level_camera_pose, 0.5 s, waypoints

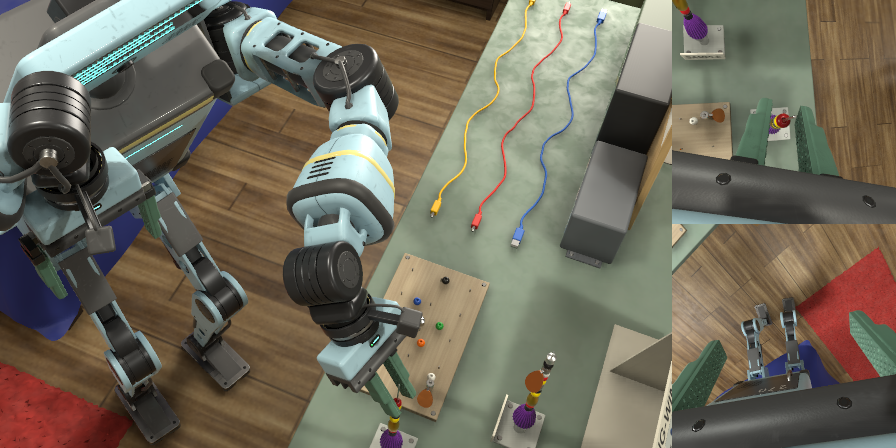R -256 735 497, 0 100 0, -75 0 -66, 110. L 73 953 427, 44 82 -37, -63 -1 -78, 22. Base. Camera 1142, 0 81 59, 100 1 0
R436684374500600500425500434110 L518738357544582463437499422022 B500500500

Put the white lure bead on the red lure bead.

L514737363544582463437499422022
